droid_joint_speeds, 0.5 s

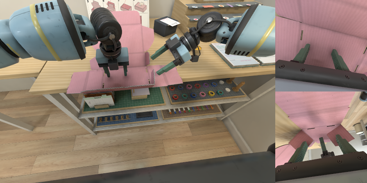R joints 134 46 -104 89 -38 54 -72, 583 -131 866, -1 76 -64, -100 -7 -7, 84. L joints 133 16 -96 85 -91 84 -110, 587 44 826, 16 1 -99, 1 -100 -1, 65. Torso joints 269. Base. Camera 229 -9 1160, 59 -7 -80, -11 -99 0

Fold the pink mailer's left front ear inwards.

[0.33, -0.21, 0.03, 0.03, -0.52, 0.31, -0.40, 0.36, 0.14, 0.18, 0.25, -0.01, 0.29, 0.14, 0.21, 0.20, 0.000, 0.000, 0.000, 0.000]
